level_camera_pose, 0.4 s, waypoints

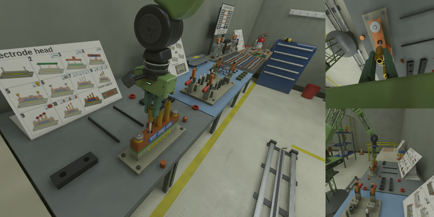R -1 285 393, 0 100 0, -79 0 61, 20. Base. Camera 446, 7 55 83, 99 -12 0
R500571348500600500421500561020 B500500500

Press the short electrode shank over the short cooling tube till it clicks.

R500573349500600500421500561000
